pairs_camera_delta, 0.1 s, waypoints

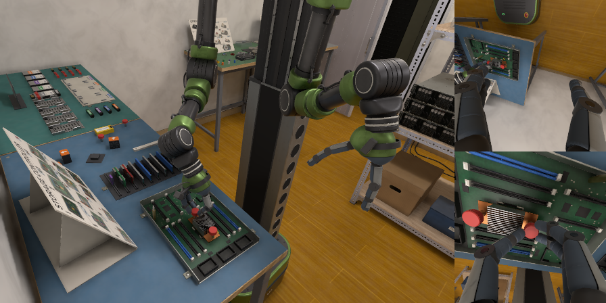R -98 181 865, -8 81 57, -86 -35 38, 15, tips 0 -17 145, 12 16 147, -12 16 146. L 258 68 637, -38 73 57, 64 65 -42, 126, tips 0 75 145, 12 -74 147, -12 -74 147. Base. Camera 702, 7 -82 -57

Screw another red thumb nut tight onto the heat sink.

R: position x=+0 y=+0 z=+0 rotation rx=-3.3 ry=+28.2 rz=+19.2 grip=-15 thumb thumb_x=+0 thumb_y=+15 thumb_z=-6 index index_x=+0 index_y=-12 index_z=-5 middle middle_x=+0 middle_y=-10 middle_z=-4 | L: position x=+0 y=+0 z=+0 | base forward=+0 left=+1 turn_left=+0.0
